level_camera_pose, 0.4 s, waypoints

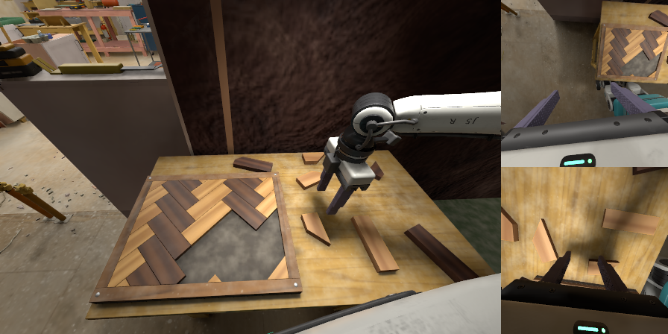R 214 426 290, -1 100 -1, 7 -1 -100, 67. L -436 41 110, 0 100 0, 97 0 24, 128. Base. Head -14 46. Camera 490, 0 72 70, 100 0 0
R553606323499600499507499400067 L391510277500600500597500524128 B500500500 E500500

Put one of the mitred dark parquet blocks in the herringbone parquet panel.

R586607342500600500545500411067
